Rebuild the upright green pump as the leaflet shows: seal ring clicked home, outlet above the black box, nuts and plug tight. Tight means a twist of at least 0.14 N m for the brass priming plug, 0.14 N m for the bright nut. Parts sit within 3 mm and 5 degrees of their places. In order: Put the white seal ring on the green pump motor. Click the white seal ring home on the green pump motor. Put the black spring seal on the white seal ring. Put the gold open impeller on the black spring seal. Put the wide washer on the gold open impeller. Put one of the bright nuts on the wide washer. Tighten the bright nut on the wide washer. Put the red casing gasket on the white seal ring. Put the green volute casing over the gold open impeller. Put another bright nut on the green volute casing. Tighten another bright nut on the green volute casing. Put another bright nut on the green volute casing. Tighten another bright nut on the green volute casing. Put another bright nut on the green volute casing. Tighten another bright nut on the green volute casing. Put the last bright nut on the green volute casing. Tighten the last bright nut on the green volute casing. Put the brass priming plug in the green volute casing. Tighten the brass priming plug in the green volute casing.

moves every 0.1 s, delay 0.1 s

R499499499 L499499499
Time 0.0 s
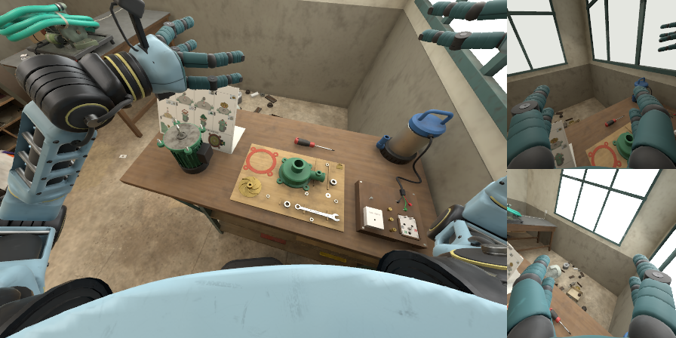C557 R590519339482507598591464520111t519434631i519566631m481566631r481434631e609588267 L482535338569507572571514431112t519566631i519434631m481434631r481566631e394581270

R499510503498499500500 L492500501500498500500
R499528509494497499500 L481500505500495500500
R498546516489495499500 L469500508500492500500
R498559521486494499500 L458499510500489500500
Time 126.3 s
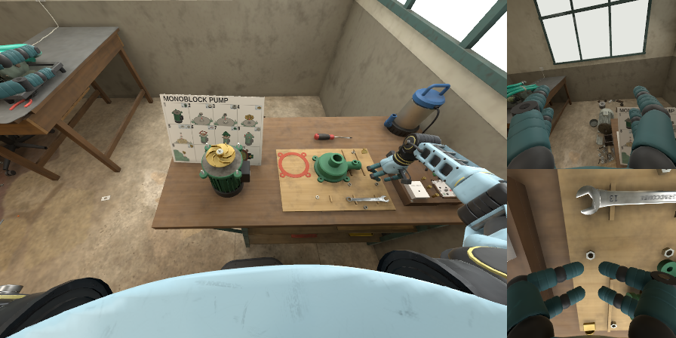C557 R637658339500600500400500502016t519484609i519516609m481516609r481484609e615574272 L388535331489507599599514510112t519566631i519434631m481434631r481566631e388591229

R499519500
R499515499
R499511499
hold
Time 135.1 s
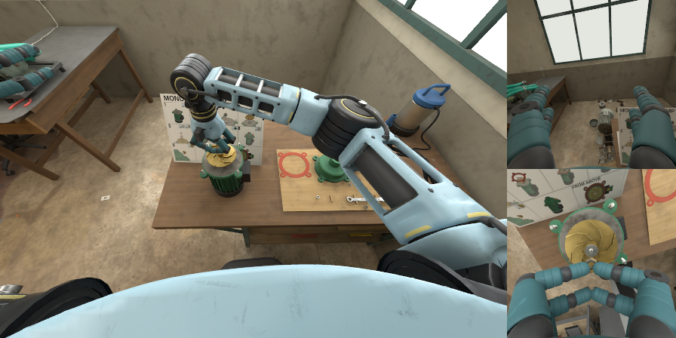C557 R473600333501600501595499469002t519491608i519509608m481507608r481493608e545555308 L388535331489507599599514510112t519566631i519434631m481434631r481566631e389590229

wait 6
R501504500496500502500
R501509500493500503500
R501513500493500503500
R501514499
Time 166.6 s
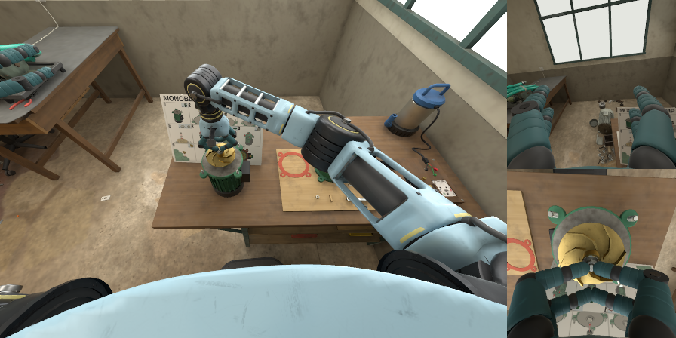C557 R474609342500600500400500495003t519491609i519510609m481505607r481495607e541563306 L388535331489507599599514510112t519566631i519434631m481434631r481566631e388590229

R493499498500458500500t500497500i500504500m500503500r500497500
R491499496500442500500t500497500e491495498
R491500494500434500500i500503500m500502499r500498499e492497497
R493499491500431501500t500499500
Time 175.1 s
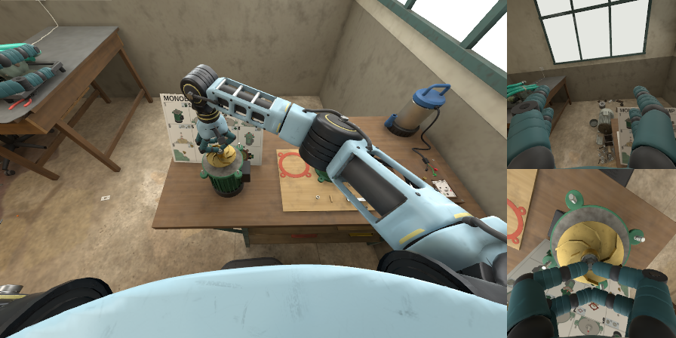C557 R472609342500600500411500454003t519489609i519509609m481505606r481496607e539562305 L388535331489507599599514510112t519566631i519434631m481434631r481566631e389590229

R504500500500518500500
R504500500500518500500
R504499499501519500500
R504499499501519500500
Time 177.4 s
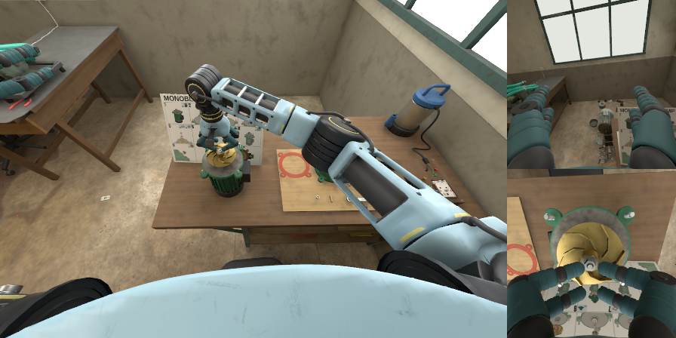C557 R474610342500600500400500502014t519485609i519515609m481515609r481485609e541564305 L388535331489507599599514510112t519566631i519434631m481434631r481566631e389590229

R498499499501483500500t500501500i500499500
R495500498500466500500t500501500i500499500
R493500497500453500500i500499500m500499500
R493500496500449500500r500501499
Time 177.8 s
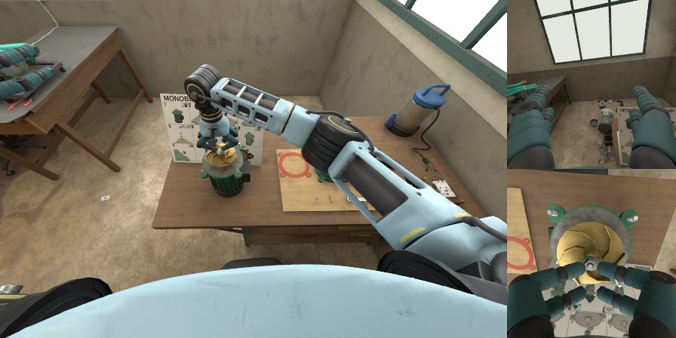C557 R474610342500600500401500488012t519486609i519514609m481514609r481486609e541563305 L388535331489507599599514510112t519566631i519434631m481434631r481566631e389590229

R496500496500462500500t500501500i500499500m500499500
Rt500505500i500495500m500495500r500505500
hold
R501499499t500503500i500495500m500495500r500505500
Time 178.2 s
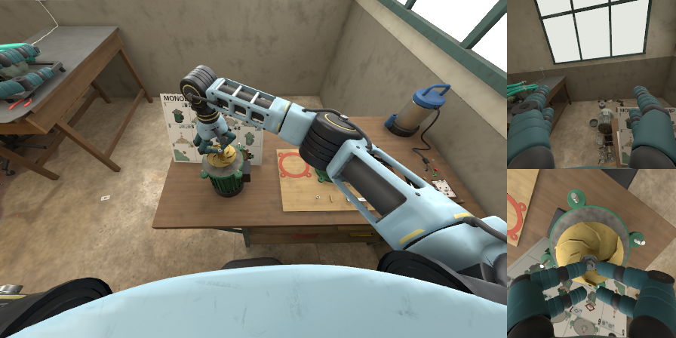C557 R472610341500600500416500446008t519488609i519512609m481512609r481487609e539561305 L388535331489507599599514510112t519566631i519434631m481434631r481566631e389590229

Rt500499500i500495500m500495500r500505500
Ri500499500m500495500r500505500
Rt500504497i500495496m500496497r500504497
Rt500512491i500486487m500488488r500512488
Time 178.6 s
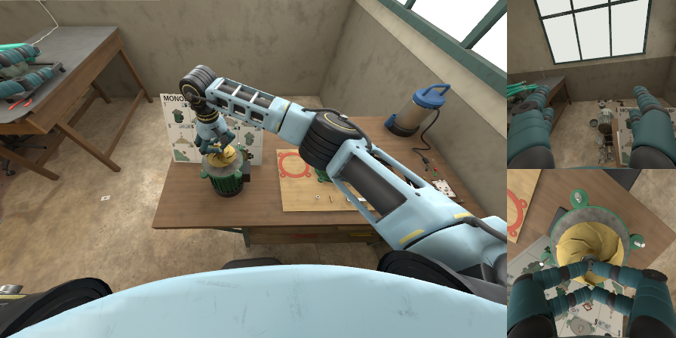C557 R472610341500600500417500444004t519488609i519508610m481506609r481493610e539561305 L388535331489507599599514510112t519566631i519434631m481434631r481566631e389590229

Rt500517485i500479478m500481478r500519478
Rt500518483i500477474m500480477r500520477
Rm500481479r500519479
Rm500482480
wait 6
R502500500501505500500e499503499
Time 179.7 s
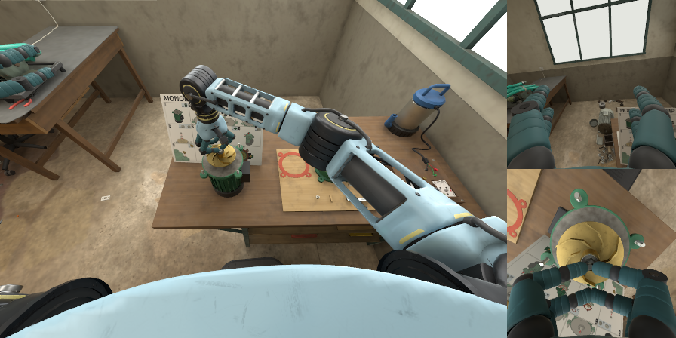C557 R472610342500600500417500444004t519488609i519509609m481504606r481495606e539561305 L388535331489507599599514510112t519566631i519434631m481434631r481566631e389590229

R502500500501510500500
R503500500500515500500
R503500500500517501500
R504500500500519501500
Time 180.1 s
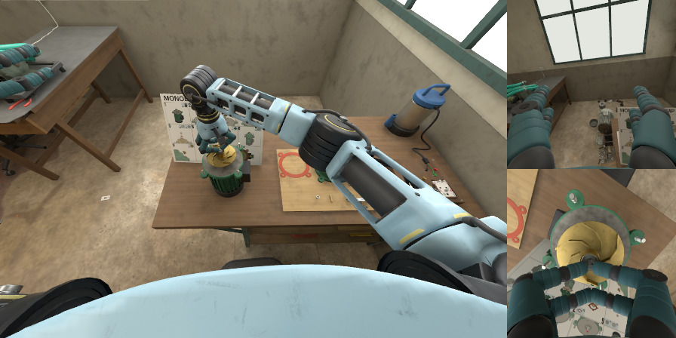C557 R472610342500600500412500453003t519489609i519509609m481504606r481495606e539562305 L388535331489507599599514510112t519566631i519434631m481434631r481566631e389590229

R504500500500519500500
R504500500500519500500
R504500499500519500500
R504500499500519500500
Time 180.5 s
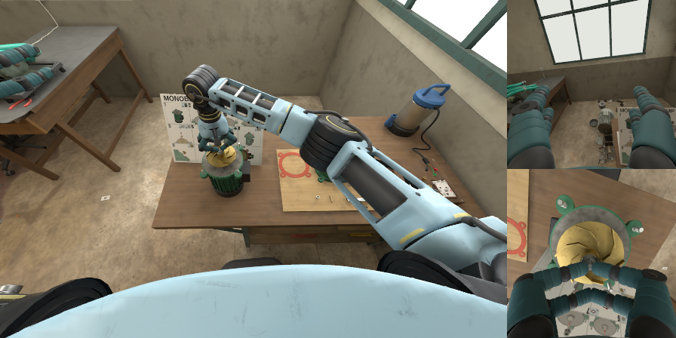C557 R473610342500600500404500472003t519489609i519508609m481504606r481495606e540563305 L388535331489507599599514510112t519566631i519434631m481434631r481566631e389590229

R504500499500519500500
R504500499500519500500
R504500499500518500500
R503500499500514500500
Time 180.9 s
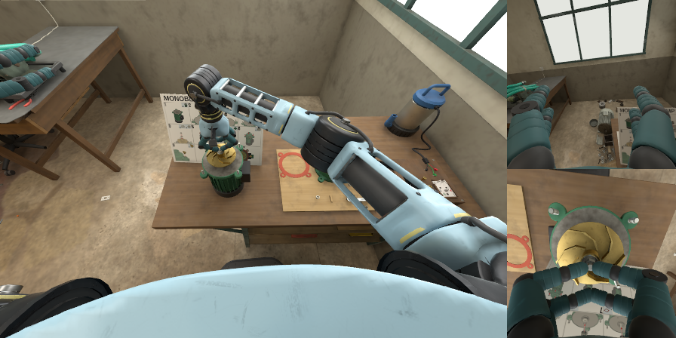C557 R474610342499600500400499494003t519489609i519509610m481504606r481495606e541564305 L388535331489507599599514510112t519566631i519434631m481434631r481566631e389590229

hold
Rt500517484i500477472
hold
hold
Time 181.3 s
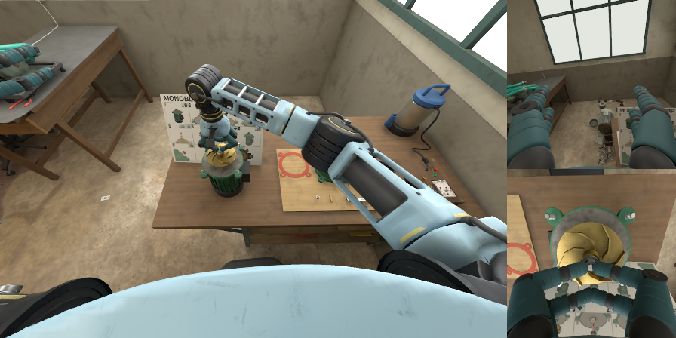C557 R474610342499600499400499500004t519489609i519509610m481504606r481495606e541564305 L388535331489507599599514510112t519566631i519434631m481434631r481566631e389590229

hold
Rt500510493i500486488m500490491r500511491
Rt500501500i500501500m500499500r500499500
Rt500498500i500502500m500502500r500498500
Rt500497500i500503500m500502500r500498500
R501500499501501500500r500499499
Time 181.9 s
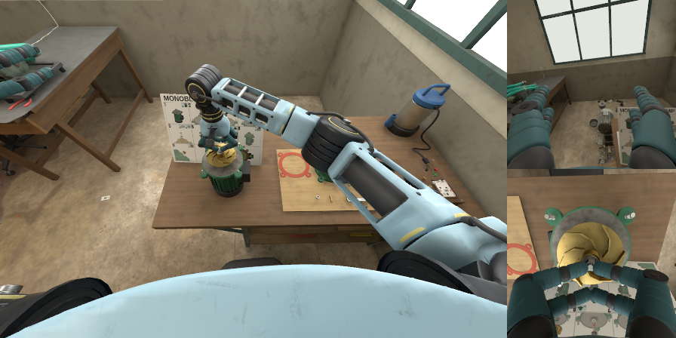C557 R474610342500600499400500501005t519488609i519510610m481506607r481492607e541564305 L388535331489507599599514510112t519566631i519434631m481434631r481566631e389590229

hold
R502499499m500500499
Rt500501500i500501500m500503500r500498500
R502497499500499500500t500496500i500506499m500510501r500492501
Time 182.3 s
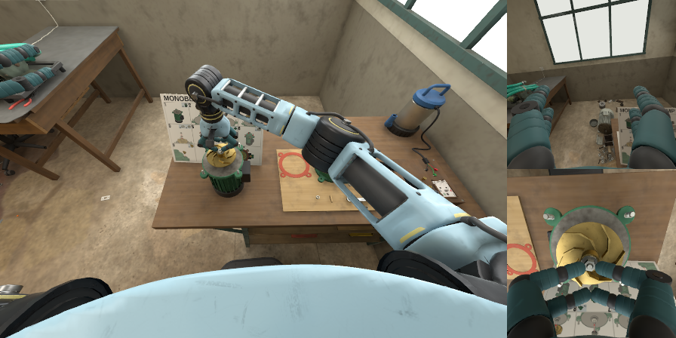C557 R474610342500600500400500502010t519486609i519512610m481507606r481491607e541564305 L388535331489507599599514510112t519566631i519434631m481434631r481566631e389590229

R507486499500496500500t500489501i500513500m500517503r500484503
R514474499500491500500t500489500
R527471500500482500500t500493500
R539474500500474500500m500505501
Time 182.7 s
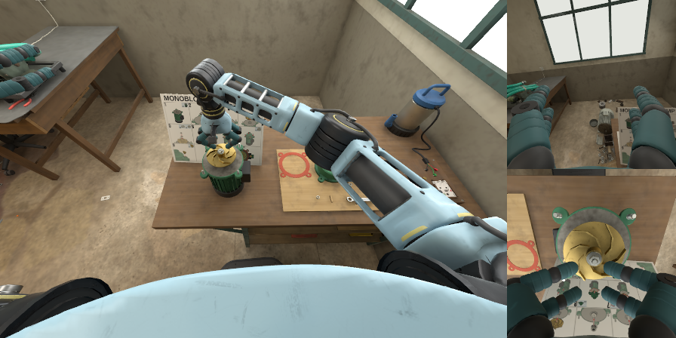C557 R478604342500600500400500493032t519475609i519524610m481523609r481477609e545562307 L388535331489507599599514510112t519566631i519434631m481434631r481566631e389590229

R550481501500466500500r500498500e546492509
R557487501500461500500e554486508
R560493501499458499500e558487503
R560498500499457499500e556490499
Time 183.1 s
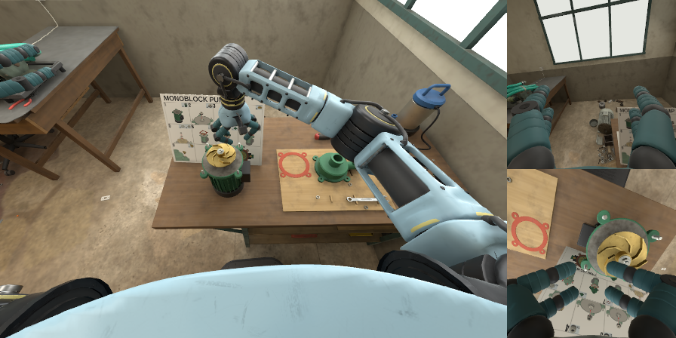C557 R493599343499600501410500456034t519475609i519525610m481525610r481475610e562559309 L388535331489507599599514510112t519566631i519434631m481434631r481566631e389590229

R559504500499456499500
R556510500499456499500
R552521500499456499500
R547532500499456499500
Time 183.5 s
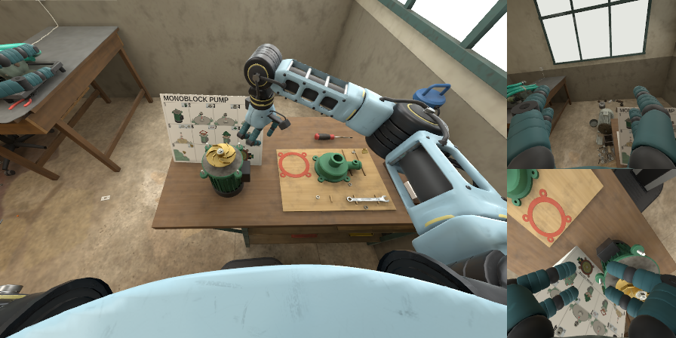C557 R509601343499600501436500423034t519475609i519525610m481525610r481475609e574558308 L388535331489507599599514510112t519566631i519434631m481434631r481566631e388590229

R541541500500457500500
R536547500500457500500
R531551500500457500500
R528553499500457499500
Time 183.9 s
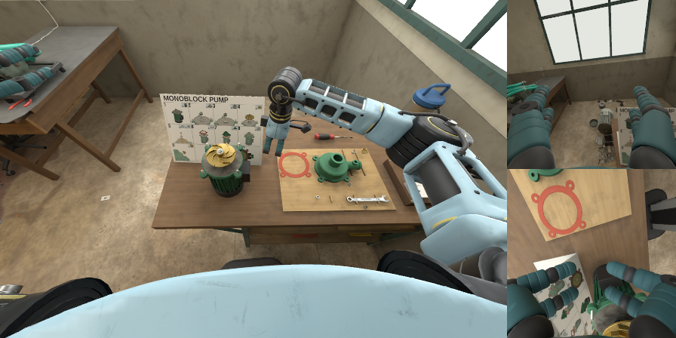C557 R522616344499600500484500401034t519475609i519525610m481525610r481475609e587563302 L388535331489507599599514510112t519566631i519434631m481434631r481566631e388590229

R525555499501456499500e513521487
R522556499501457500500e510520488
R519556499501458500500
R515554499501459500500
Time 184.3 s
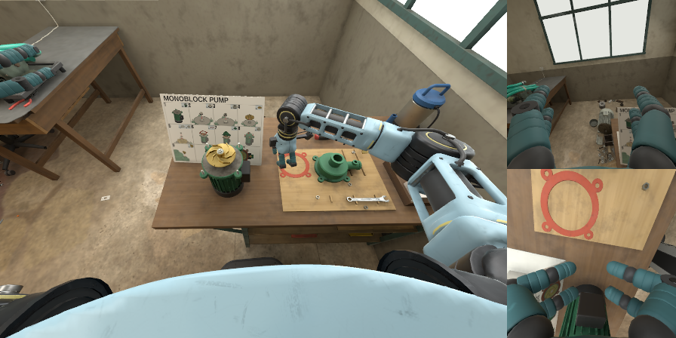C557 R529634344500600500530500405034t519475609i519525610m481525610r481475609e591570299 L388535331489507599599514510112t519566631i519434631m481434631r481566631e388590229

R510549499501463500500
R506543499501468500500
R503534499501475500500
R501526499501481500500
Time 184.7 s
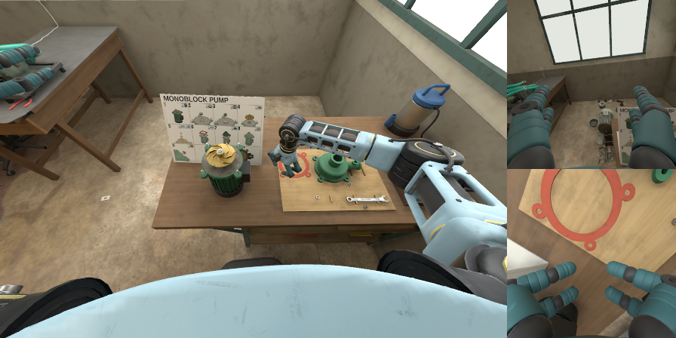C557 R532648344500600499563499422034t519475609i519525610m481525610r481475609e590574297 L388535331489507599599514510112t519566631i519434631m481434631r481566631e388590229

R501515499501488501500
R501508499
hold
hold
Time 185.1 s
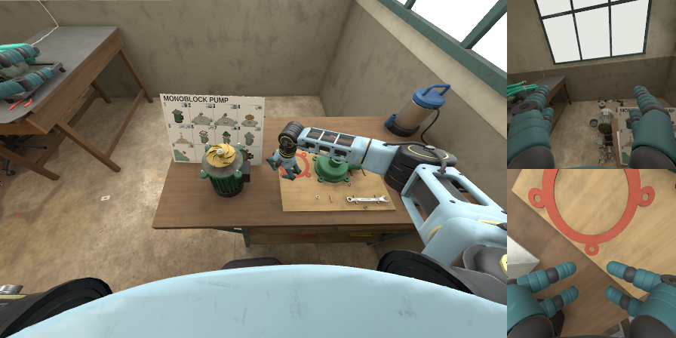C557 R532652344500600500571500429034t519475609i519525610m481525610r481475609e589575297 L388535331489507599599514510112t519566631i519434631m481434631r481566631e388590229

R501500499500500500500
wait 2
R501510499t500504499i500496499m500496499r500504499
R501521500
R501529500t500504500r500504500
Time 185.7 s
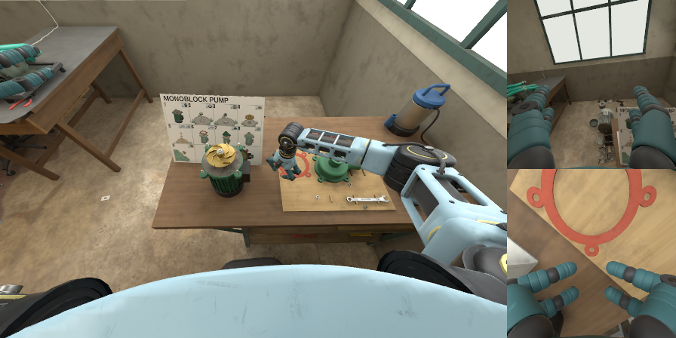C557 R532654344500600500571500429030t519477609i519524610m481524609r481477609e589575297 L388535331489507599599514510112t519566631i519434631m481434631r481566631e388590229

R500531499t500502499i500497498m500497498r500504498
R501527499t500500501i500499500m500499500r500501500
R501522499t500500501
R501516499t500500501
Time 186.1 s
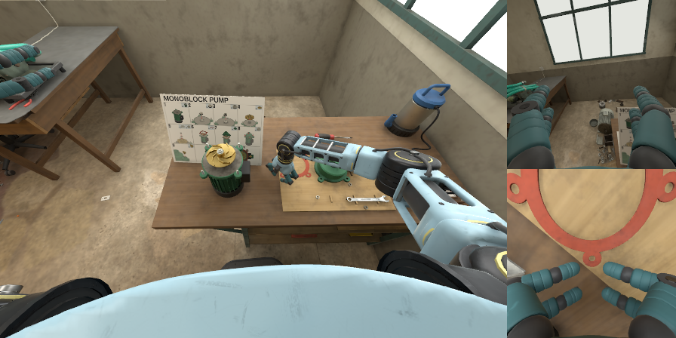C557 R532663344500600500571500429025t519479609i519521609m481521608r481480608e586579297 L388535331489507599599514510112t519566631i519434631m481434631r481566631e388590229

R501512499
hold
hold
hold
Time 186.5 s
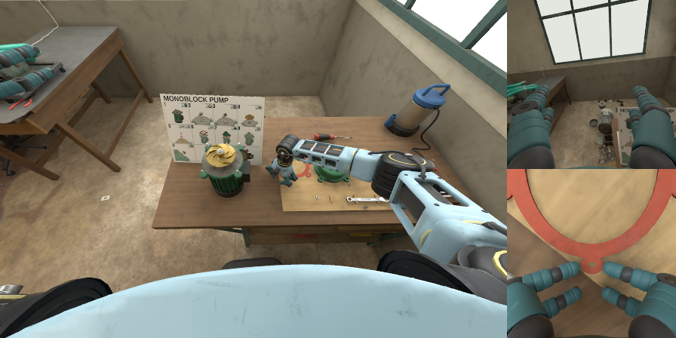C557 R532667344500600500571500429025t519480609i519521609m481521609r481480609e584581296 L388535331489507599599514510112t519566631i519434631m481434631r481566631e388590229

Rt500505500i500495500m500495500r500505500
hold
R501501499t500505500i500495500m500495500
Rt500505500i500495500m500495500r500505500
Rt500505500i500495500m500495500r500505500
